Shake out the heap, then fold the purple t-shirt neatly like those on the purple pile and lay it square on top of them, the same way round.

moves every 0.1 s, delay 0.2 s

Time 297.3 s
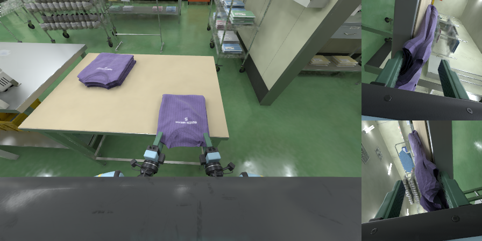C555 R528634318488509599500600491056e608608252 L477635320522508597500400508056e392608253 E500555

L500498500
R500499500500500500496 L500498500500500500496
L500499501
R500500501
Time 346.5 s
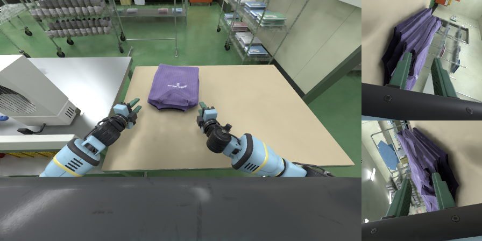C555 R526617352484526595498596473034e601606262 L447617357529526592501404527033e385606245 E500555

R504481493491498501500 L496483492491502500500
R504482494492498501500 L496482494492502500500
R502487496495499500500 L497488496495501500500
L499496498
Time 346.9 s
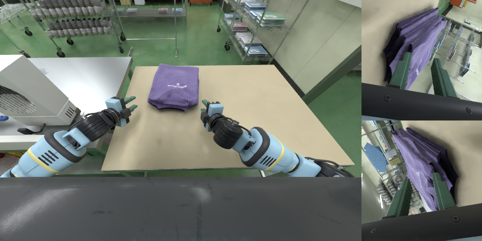C555 R527610348480538590497592461034e606601265 L445609353531538587502408539033e375595249 E500555

L500500500499500500500
hold
hold
hold
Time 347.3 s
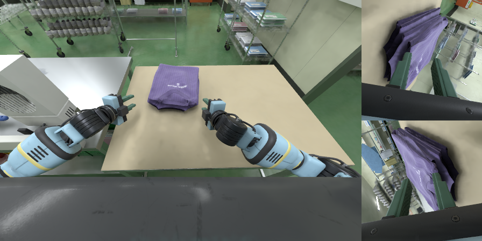C555 R528607347480541589497591458034e607599267 L444607353531541586502409542033e373591251 E500555

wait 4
R493505497499499501466 L507505498499501500468
R486510495498499501500 L514510496498501500500
R483512494497499501500 L517512495498501500500
R483511495498499501500e489504504 L517512495498502499500
R484511496498499501500e490503503 L515511495498502499500
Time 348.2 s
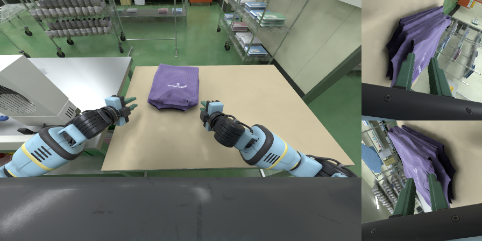C555 R525610346479542588497590456014e605601267 L447609352532542585502410544016e374592251 E500555

R486510497498498500500e490505502 L515511495498501500500
R486511497497498501500e490506501 L514511495497501500500
R487511498497499501500e490505502 L513511496497502500500
R488509500498499501500 L511509497
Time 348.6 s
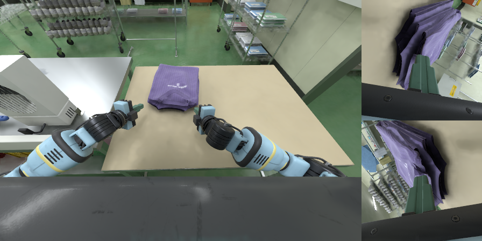C555 R518615345477545586497588454000e601603268 L454614350534544583503411546000e378596252 E500555

R489510501498499501500 L511511497498501499500
R490510501 L510510498
R491509502 L509509499
R492509503 L509509500
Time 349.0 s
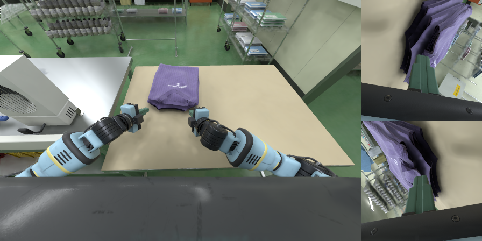C555 R513619345475547584496587450000e597605269 L459619348536547581503413549000e381599253 E500555

R492509503 L509509502
R492509504 L509509503
R493509505 L509509504
R494508505 L509508506
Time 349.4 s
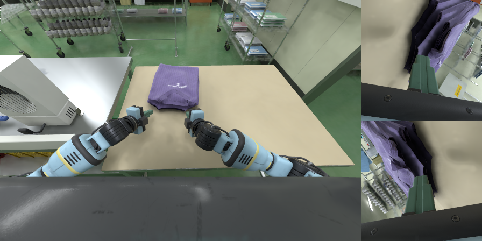C555 R509623346474548584496586450000e593607269 L463623348536547580503413550000e385602254 E500555

R495509506 L508508507
R495508507 L508508507
R496507507 L506507507
R498504504 L503504504
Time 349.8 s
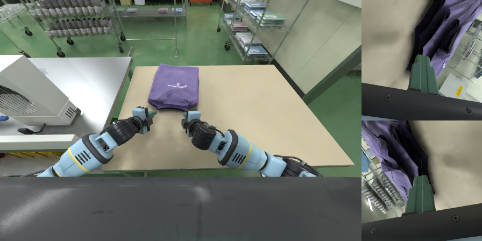C555 R506627348474548584496586450000e590608270 L467627351536547580503413550000e389605255 E500555

L501502501
hold
hold
R502500504 L501500503
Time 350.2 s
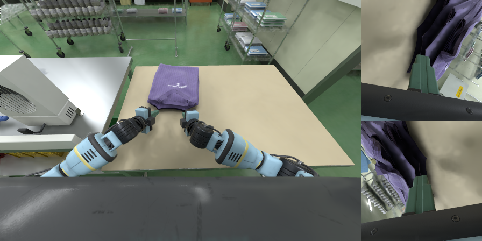C555 R505629350474548584496586450000e588608270 L469629352536547580503413550000e392606256 E500555

R503500507 L501500507
R503500508 L501499508
R502500507500499499500 L501499507
R502500507 L501500506
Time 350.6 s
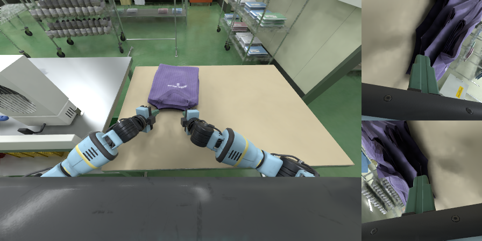C555 R506629352474548584496586450000e588608271 L469629354536547580503413550000e392606257 E500555

R502500507 L501500506
R502500506 L501500506
R502500505 L500500505
R501500505 L500500504
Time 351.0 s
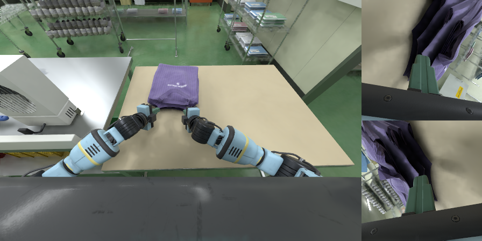C555 R506629355474548584497586450000e588606272 L470629357536547580503413550000e394606260 E500555

R501500505 L500500504
R500501505 L500500504
R500501505 L499500504
R499501504 L499500504
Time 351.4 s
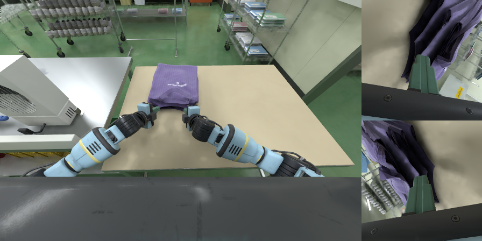C555 R507629356474548584497586450000e588606273 L470629359536547580503413550000e394605261 E500555

R499500504 L499500504
R498500504 L500500504
R498500504 L499500504
R498500503 L499500503
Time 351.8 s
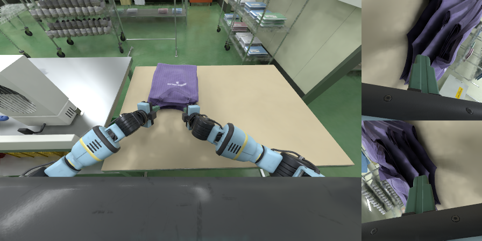C555 R507629358474548584497586450000e588606273 L469629360536547580503413550000e394605262 E500555

R498501503 L498501502
R497501503 L498501502
R497501502 L498500502
hold
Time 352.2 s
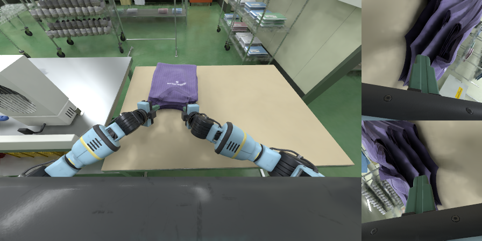C555 R506629359474548584497586450000e587605274 L469629362536547580503413550000e395605263 E500555

R499500501
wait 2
R500500492 L498500492
R500500483 L496500483
R500499480 L496500480
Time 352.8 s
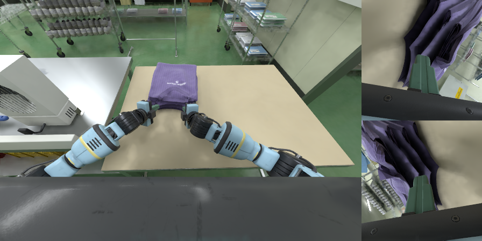C555 R506629360474548584497586450000e586605274 L469629362536547580503413550000e394604263 E500555

R499498482 L496498482
R501498485e505502495 L497498485499500500500
R502498488e506500496 L497498488
R503497492e505500497 L498497492
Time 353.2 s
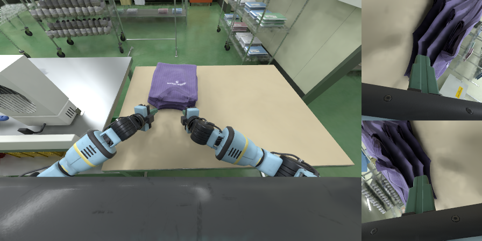C555 R505628352474548584497586450000e588607271 L467628354536547580503413550000e391605258 E500555

R503496494500501500500e504500498 L498496495
R505494497498502500500 L498495498498499501500
R505491499496502499500 L497491500495498501500
R506487501494501499500 L496487501494498502500
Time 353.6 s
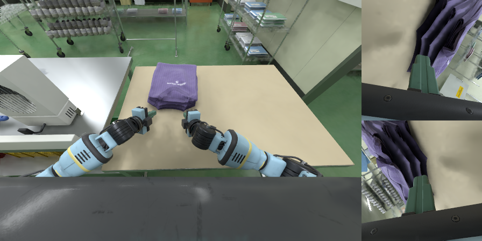C555 R507627348475548584497586450000e590607270 L466627350536548580503414550000e388604255 E500555

R507483502494501499500 L494484502494498502500
R507481502494502499500 L493481503494499502500
R507479503494502499500 L491479504494499502500
R506479504494502499500 L491479505495498502500
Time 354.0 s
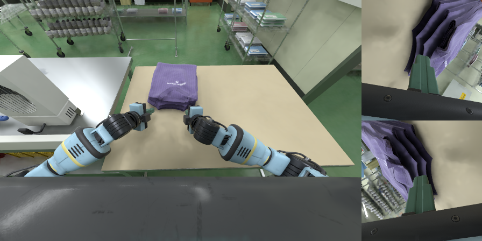C555 R509622348477554581497583444000e591604273 L464622351532555577504418557000e387601259 E500555

R506481505494502499500 L492481505495498502500
R505483507494502499500 L492483506494498502500
R506484508493502499500 L492484508493498502500
R506485510493501498500 L492486511493499502500
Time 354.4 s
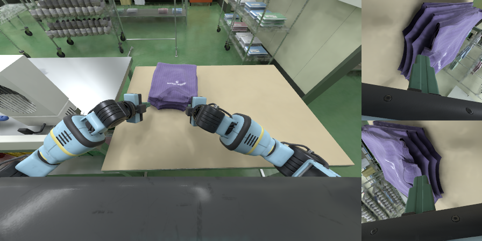C555 R512613349480562576496577437000e591600278 L460613353529562573504423563000e385595265 E500555

R506485512493501498500 L492486513493499502500
R506486514493502499500 L492486516493498502500
R507485516493502499500 L492486518493498502500
R507486517493501499500 L492486519493498502500
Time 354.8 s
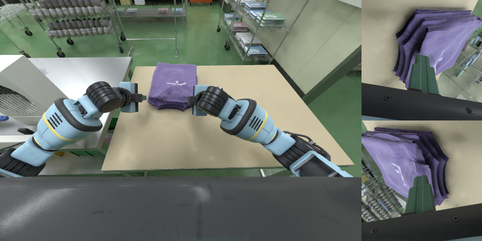C555 R515606354483570570496570429000e589594284 L457606357525570567505430571000e386589272 E500555

R506487517494501499500 L493487518494499502500
R504492511496501499500 L496492511
L499498504499500501500
L500500500
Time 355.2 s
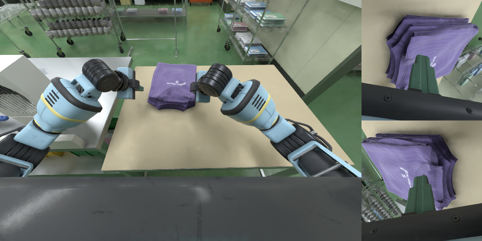C555 R518600361486577563495563422000e586588290 L453600365522577560505438578000e390584280 E500555

hold
R501500499500500500540 L499499499500499500540
R505497495501500500540 L499496495501499500540
R509492491502500500540 L498492491502500500540
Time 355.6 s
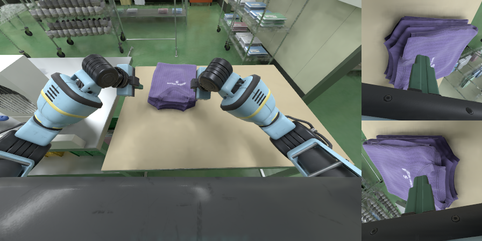C555 R518599362486577562495562421000e586587291 L453600366521578559505439579000e391583282 E500555

R510490488503500500540 L497490488503500500540
R510490488503500500540 L497490488503500499540
R510490489502501499540 L498490489502500499540
R510490489502500499540 L498490489502500500540
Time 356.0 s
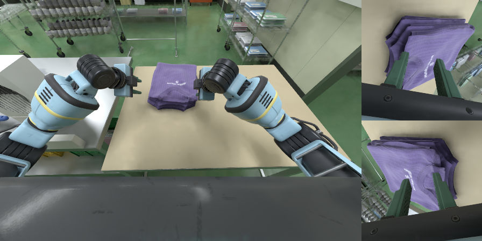C555 R521596358486576564495564423042e589587289 L452597363521576562505436577048e388583280 E500555

R510490489502500500539 L497490489502500500533
R511491488502500500500 L498490489503500500500
R510490488503500500500 L498490489503500500500
R510490488503500500500 L497490489502500500500
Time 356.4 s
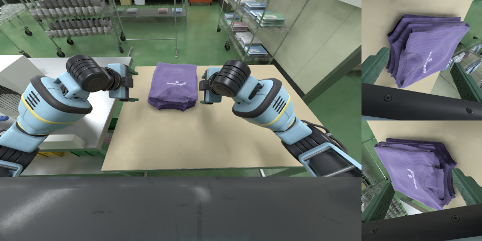C555 R525592353487574566495567425100e594587287 L451592358521574564504434575106e385582277 E500555

R510490488502500500500 L497490489502500500500
R511490488502500499500 L498490489503500500500
R510491489502500499500 L498490488
R510491489502500500500 L498490488502500500500
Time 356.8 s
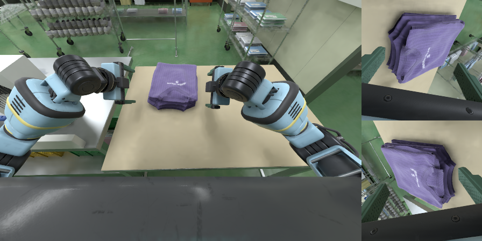C555 R530588348487571569495570428110e599586285 L450588353521571567504431572110e382581275 E500555

R510490488503500500500 L497491489503500500500
R510490488503500500500 L497491489
R510490488502500500500 L497490489502500499500
R510491489502500500500 L498490490503500500500
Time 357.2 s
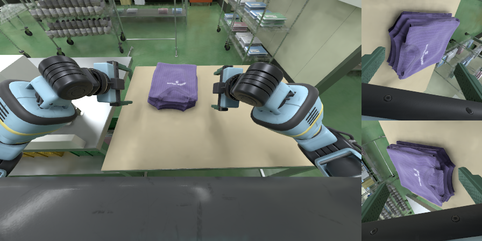C555 R534583343487568572496572431110e604585282 L449583348521568570504428569110e379580272 E500555

R506494494 L499494494
R502498498 L500498498
hold
hold
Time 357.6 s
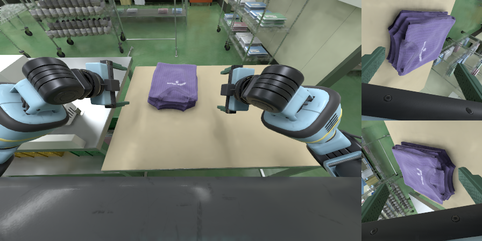C555 R538580339487566574496574433110e608584280 L448579344521566572504425567110e377578270 E500555

hold
hold
hold
hold
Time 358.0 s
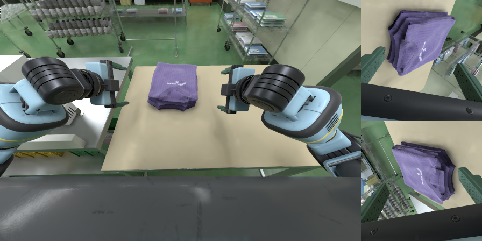C555 R538579338487566574496574433110e608584280 L448579344521566572504426567110e377578270 E500555

hold
hold
hold
hold
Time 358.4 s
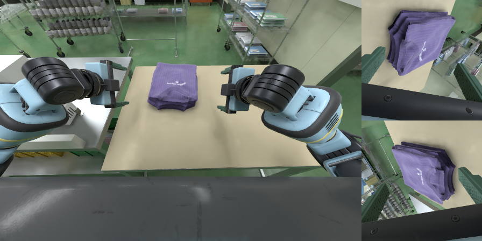C555 R538580339487566574496574433110e608584280 L448579344521566572504426567110e377578270 E500555

hold
hold
hold
hold
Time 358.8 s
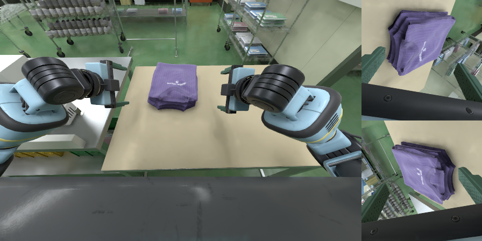C555 R538580339487566574496574433110e608584280 L448579344521566572504426567110e377578270 E500555

done
